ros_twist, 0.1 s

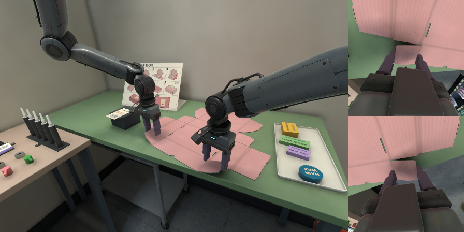R 146 -151 42, 1 5 -100, -26 -97 -5, 58. L 231 169 43, -1 -5 -100, -25 -97 5, 58. Base. Camera -307 -278 445, 77 47 -44, 49 -87 -7

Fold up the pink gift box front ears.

right_twist: {linear: {x: -0.019, y: -0.102, z: -0.039}, angular: {x: 0.00, y: 0.00, z: 0.00}}
right_gripper: {position: 0.055}
left_twist: {linear: {x: 0.032, y: 0.107, z: -0.040}, angular: {x: 0.04, y: -0.01, z: 0.00}}
left_gripper: {position: 0.055}
cmd_vel: {linear: {x: 0.000, y: 0.000}, angular: {z: 0.00}}
